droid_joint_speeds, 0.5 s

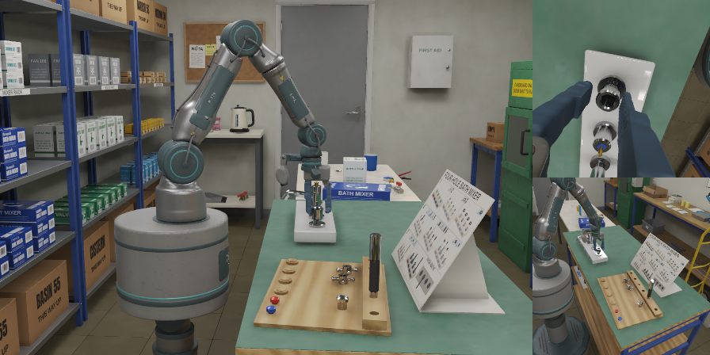R joints -23 22 125 0 32 -60, 428 169 98, 1 0 -100, -99 12 -1, 46. Torso joints 175. Base. Camera 395 -1672 528, -6 98 -17, 100 6 0

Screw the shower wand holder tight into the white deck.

[0.10, 0.01, -0.01, 0.00, 0.01, -2.19, 0.49, 0.000, 0.000, 0.000, 0.000]
